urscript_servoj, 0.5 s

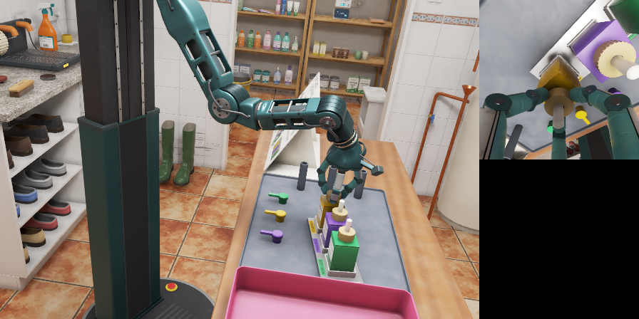R joints -9 27 78 27 -78 142, 550 125 127, -9 2 -100, -66 -75 4, 33, tips 0 -25 152, 21 12 151, -22 13 152. Torso joints 828. Base. Camera 885 -862 692, -49 76 -44, 82 57 7
servoj([-0.1498, 0.4761, 1.3587, 0.4667, -1.3646, 2.4836])
rq_move(197)
set_thumb([0.000, -0.025, 0.152])
set_index([0.021, 0.012, 0.151])
set_middle([-0.022, 0.013, 0.152])
set_torso([0.828])
set_base([0.000, 0.000, 0.0000])

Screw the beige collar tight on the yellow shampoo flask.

servoj([-0.1973, 0.4168, 1.4574, 0.2032, -1.2425, 2.9508])
rq_move(223)
set_thumb([0.000, -0.018, 0.149])
set_index([0.014, 0.008, 0.148])
set_middle([-0.012, 0.007, 0.148])
set_base([0.000, 0.000, 0.0003])
